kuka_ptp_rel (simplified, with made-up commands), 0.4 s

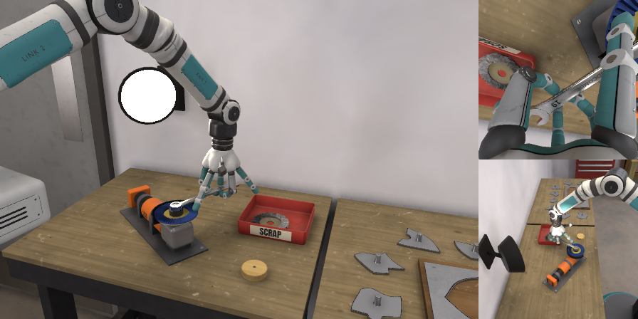R joints 12 56 79 1 48 -82, 659 -124 969, -7 2 -100, 35 94 0, 4, tips 0 -10 127, 105 -34 136, 7 8 129, -6 7 129, -106 -34 135. Torso joints 852. Base. Camera -171 -683 1480, 80 48 -37, 51 -86 0

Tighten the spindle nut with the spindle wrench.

PTP_REL {A1 3.68, A2 -1.22, A3 2.41, A4 0.80, A5 -1.20, A6 10.04}
GRIP(14.2)
SET_thumb({thumb_x 0.0, thumb_y -5.5, thumb_z 6.5})
SET_index({index_x 10.3, index_y -3.0, index_z -9.0})
SET_middle({middle_x 4.1, middle_y 6.1, middle_z 6.1})
SET_ring({ring_x -4.8, ring_y 7.0, ring_z 6.3})
SET_little({little_x -8.9, little_y -2.9, little_z -7.9})
